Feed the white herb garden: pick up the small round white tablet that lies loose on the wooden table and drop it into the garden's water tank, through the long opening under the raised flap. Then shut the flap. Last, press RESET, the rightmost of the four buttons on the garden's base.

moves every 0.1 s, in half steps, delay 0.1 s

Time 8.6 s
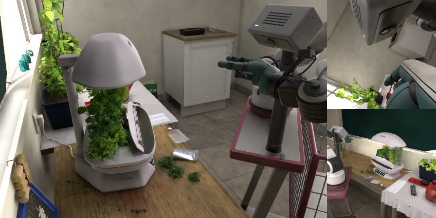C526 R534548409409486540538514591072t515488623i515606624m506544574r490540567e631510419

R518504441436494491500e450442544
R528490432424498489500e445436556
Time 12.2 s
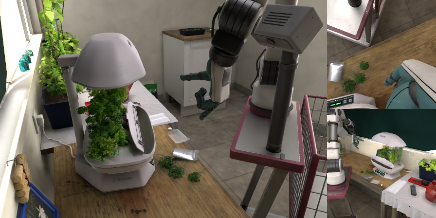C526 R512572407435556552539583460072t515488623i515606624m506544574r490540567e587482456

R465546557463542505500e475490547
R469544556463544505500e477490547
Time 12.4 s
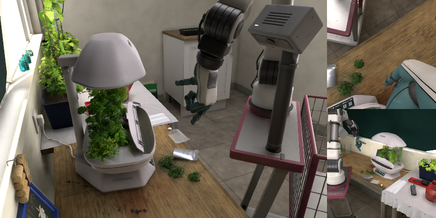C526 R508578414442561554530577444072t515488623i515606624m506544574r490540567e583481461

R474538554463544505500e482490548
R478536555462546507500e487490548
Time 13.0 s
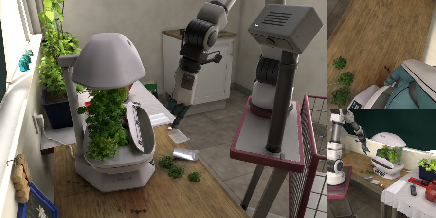C526 R501590431464580549488548413072t515488623i515606624m506544574r490540567e579478476

R494516546466540505500e505494537
R496512544466540505500e509494532
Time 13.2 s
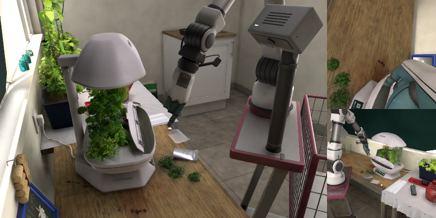C526 R500593436470585543474536411072t515488623i515606624m506544574r490540567e579477480

R497510543469538505500e512494529
R499506537472534507500e512496526
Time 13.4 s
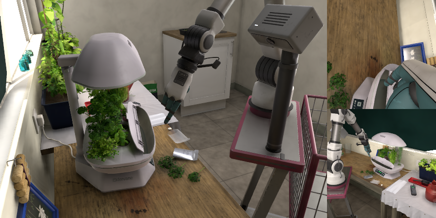C526 R499594440474589537460525412072t515488623i515606624m506544574r490540567e580476483

R501504535473532506500
R502502534475530504500
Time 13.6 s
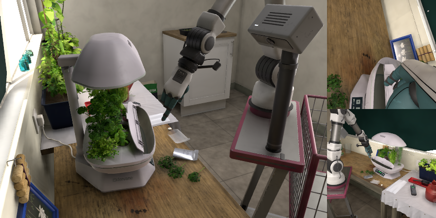C526 R499595444476592530449515415072t515488623i515606624m506544574r490540567e582476486

R503500530478526504500
R504498525480524504500
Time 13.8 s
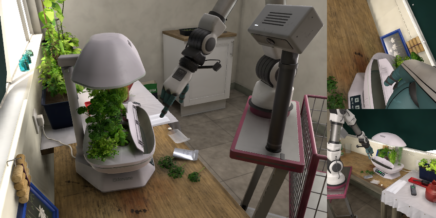C526 R499596447478594524440506421072t515488623i515606624m506544574r490540567e583475488

R503498524482520505500
R504498520485518505500
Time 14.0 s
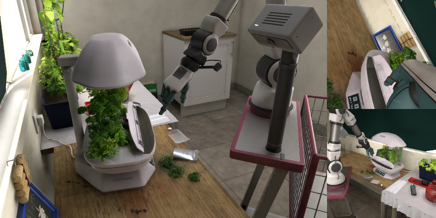C526 R500596450478596519433500426072t515488623i515606624m506544574r490540567e585475490

R504498517487514502500
R504496511490510502500
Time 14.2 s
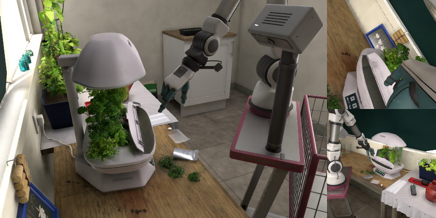C526 R500596452478596515428495430072t515488623i515606624m506544574r490540567e586475491

R502496510493508502500
R503498505496506502500
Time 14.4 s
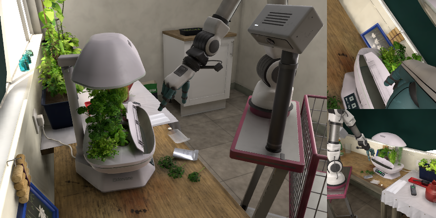C526 R500596453478597513426492433072t515488623i515606624m506544574r490540567e586474491

hold
hold
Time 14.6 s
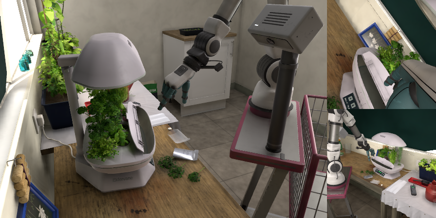C526 R500596454477597512425490435072t515488623i515606624m506544574r490540567e587474491

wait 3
R500496497
hold
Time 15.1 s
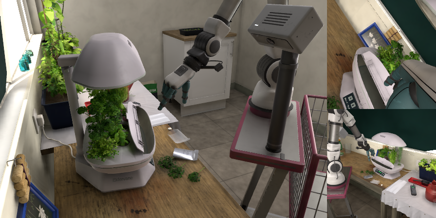C526 R500596454477597512425491435072t515488623i515606624m506544574r490540567e587474491

R503498497
hold
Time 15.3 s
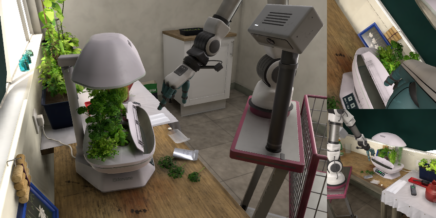C526 R500596454477597512425491435072t515488623i515606624m506544574r490540567e587474491

hold
R494512522493506496500t500505501i500496501
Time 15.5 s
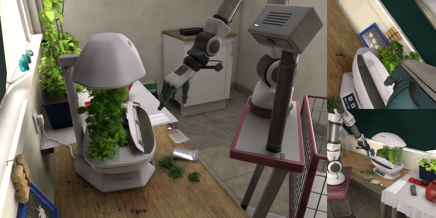C526 R500596454477597512425491435072t515488623i515606624m506544574r490540567e587474491

R487528548487512491500t500510502i500490502
R480540568482518490500t500508501
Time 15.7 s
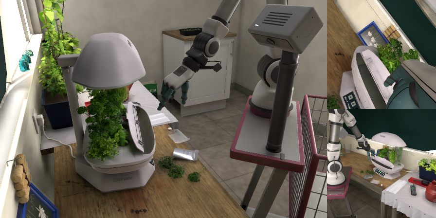C526 R499598457480598509423490437067t515491624i515602625m506544574r490540567e586475492

R479546578479520487500t500510500i500489499
R481552585477522487500t500510496i500489493
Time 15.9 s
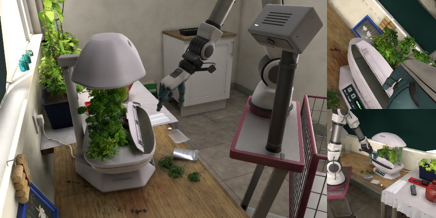C526 R497603464484599504418489443057t515497625i515596626m506544574r490540567e580476495

R487554584478522489500t500511491i500489488
R495556584479520487500t501512483i501489484
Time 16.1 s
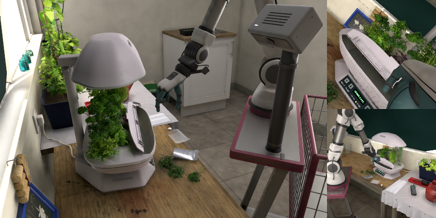C526 R495609473489599496414489451044t515505623i515586621m506544574r490540567e572478502

R502556585479520487500t501510486i501490489
R512558586478522486500i500497495
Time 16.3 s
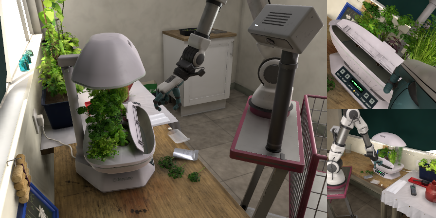C526 R495615482494599489410490458033t517513612i516578610m506544574r490540567e566481509

R518556580479522487500t499503497i500498499e462544597
R512558583479522487500t500504499e467552607
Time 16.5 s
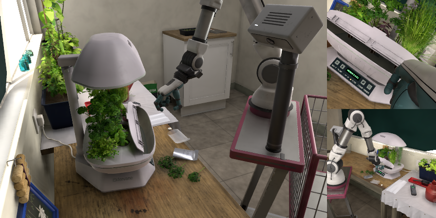C526 R497621491498598481406491467028t517517607i516576608m506544574r490540567e561485518

R502556582477522487500t500506498i501494498m500500499r500501498e474558608
R498556584477522487500t501504500i501496500m501500500r500501500
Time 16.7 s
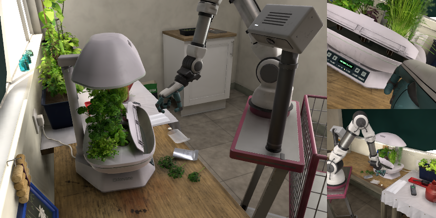C526 R498628499500596473403493475025t516519606i516575608m506544574r490540566e557490530

R496554582479520487500t500504499i500495499m500500499r500500499
R497544567484516488500t501511497i502489496m500500497r500500497
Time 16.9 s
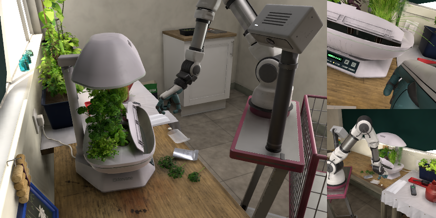C526 R497634508502593464401496484020t517522606i517571607m507544574r490541566e555497542

R499532547488512492500t500501501i500500501m500500501r500500501
R500516524t501504499i501495499m500499500r501500500
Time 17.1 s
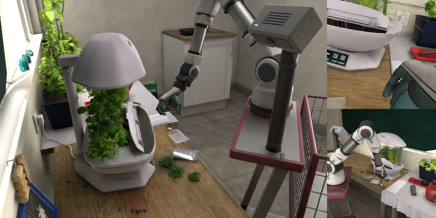C526 R497638515504591459401499489011t517528604i518565605m506544572r490540564e556504552

R500504506499502499500t500495502i499505503m500500502r500500502
Ri499504501
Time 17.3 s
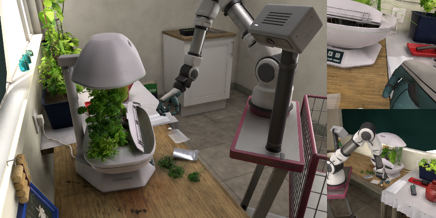C526 R497640517504590457400500491011t517528605i518565606m506543573r490540565e556506556

hold
R501496499
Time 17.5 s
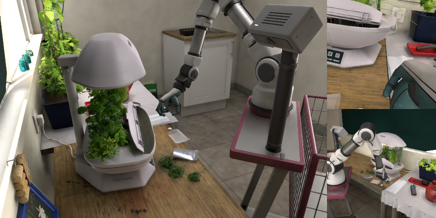C526 R497640517504590457400500491017t517524606i517569608m506544574r490540566e556507556

hold
R502508489
R502530470
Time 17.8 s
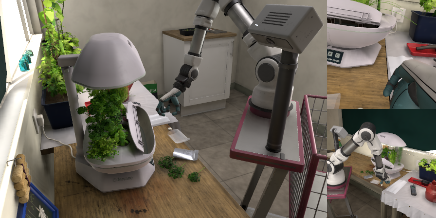C526 R497640517504590457400500491018t517524607i517570608m506544574r490540566e556506556

R502544459
R503544457
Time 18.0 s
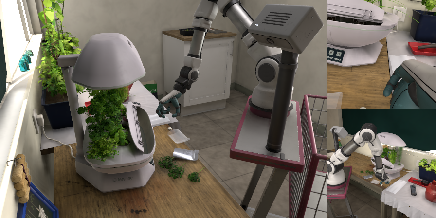C526 R497643514504590457400500491018t517524607i517570608m506544574r490540566e552508555

R504540466501502501500
R503532479
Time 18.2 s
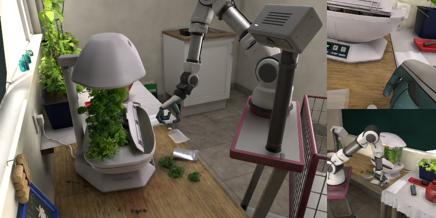C526 R497648510504590457400500491018t517524607i517570608m506544574r490540566e546512554

R502520489
hold
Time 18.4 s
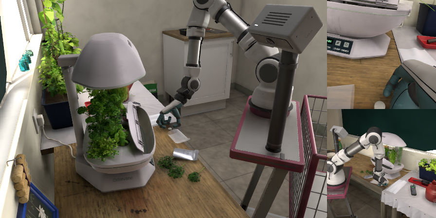C526 R498652508503590457400500492018t517524607i517570608m506544574r490540566e542515553

hold
Rt500505500i500496501
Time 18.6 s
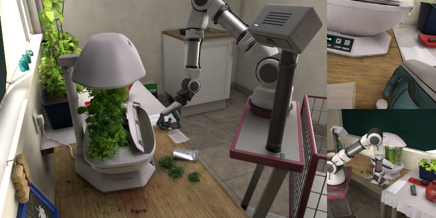C526 R498653507503590457400499492018t517524607i517570607m506544574r490540566e541516552

hold
Ri501496501
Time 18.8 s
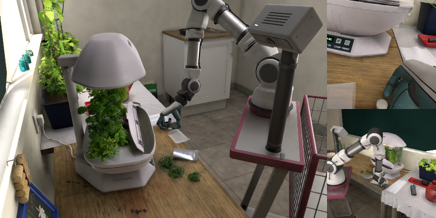C526 R498653507503590457400500492016t517525607i517568607m506544574r490540566e541516552

Rt500499499i500495500
Ri500495500
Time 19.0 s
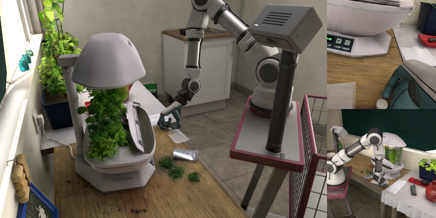C526 R498653507503590457400500491014t517526607i518566608m506544574r490540566e541516552

Ri500495500
Rt500499500i500495500
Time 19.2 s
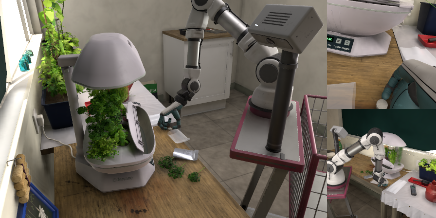C526 R498653507503590457400500492013t517525606i518563608m506544574r490540566e541516552

Ri500495500
Ri500495500
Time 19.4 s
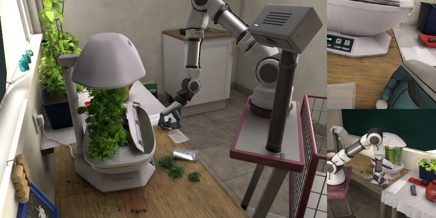C526 R498653507503590457400500492012t517525606i518560608m506544574r490540566e541516552

Ri500495500
Ri500495500
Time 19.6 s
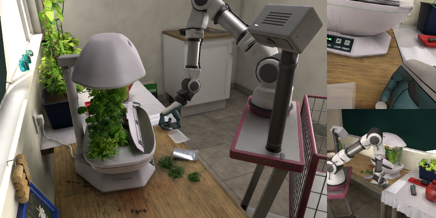C526 R498653507503590457400500492011t517524606i518557608m506544574r490540566e541516552

Ri500495500
Rt500501500i500500499
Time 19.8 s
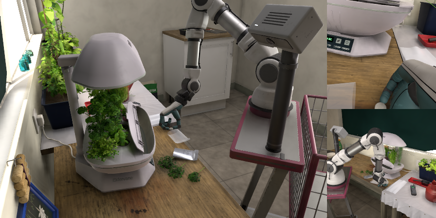C526 R498653507503590457400500492010t517524606i519555608m506544574r490540566e541516552

Rt500504499i500499499m500500499r500500499
Rt501505499i501498499m500500497r500500497
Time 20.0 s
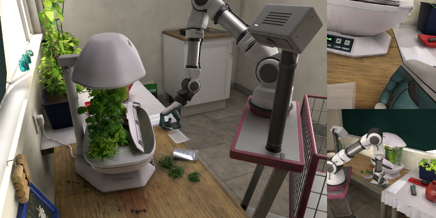C526 R498653507503590457400500492010t517524606i519554607m506544574r490540566e541516552

Rt500503499i500498499
Rt500501499i500498499m500500497r500500497
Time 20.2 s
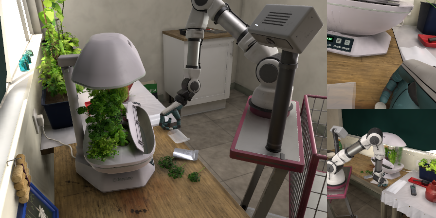C526 R498653507503590457400500492008t517526607i519555608m506544572r490541564e541516552

Ri500497499m500500497r500500497
Rt500502499m500500497
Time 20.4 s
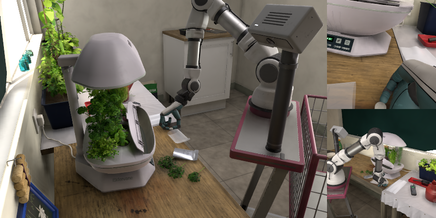C526 R498653507503590457400500492008t517526606i519555608m506544571r490541562e541516552

R500496497m500500497r500501498
R500482497500502500500i501496498m500500497r500501498
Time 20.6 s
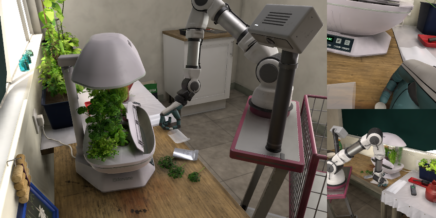C526 R498653507503590457400500492008t517526607i519555608m507544569r490541561e541516552

R500466497500506500500m500500497r500501498
R501458496500508500500m500501498r500501498
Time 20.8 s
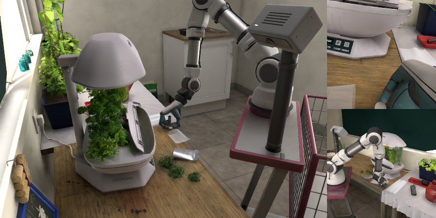C526 R497651507503590457400500493008t517527607i519555608m507544567r490541559e541515552

R501456493501510501500t500500499i500498498m500501500r500500499
R501452490501518501500m500500501r500500501
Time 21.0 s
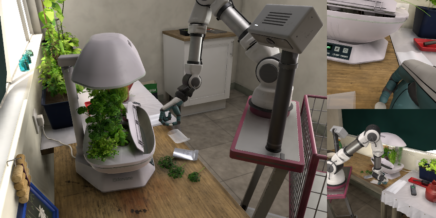C526 R497646507501590457400500496008t517527607i519555608m507544565r490542558e544511550

R498450487502528504500m500499502
R480450490502536504500
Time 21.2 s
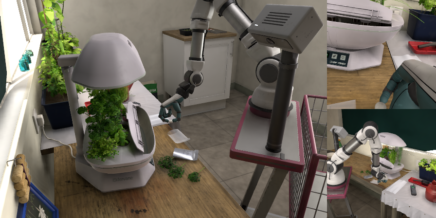C526 R497641506497591458400499504009t517526606i519555607m507544566r490542559e546506546

R460450494502538504500
R451448492502538504500
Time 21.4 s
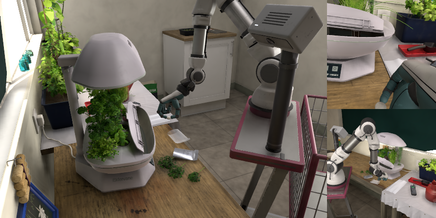C526 R494636505490591459402497518008t517526606i519555607m507543567r490542559e547501538

R452444487503538505500
R459444477503540505500
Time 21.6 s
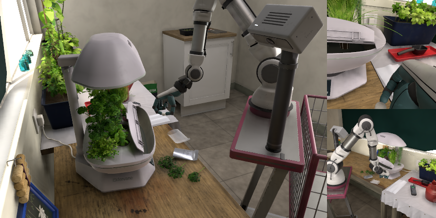C526 R488631505483591461405496531008t517526606i519555607m507543567r490542559e548496531

R466444470503540505500
R474448461504538504500t500502500i500497499
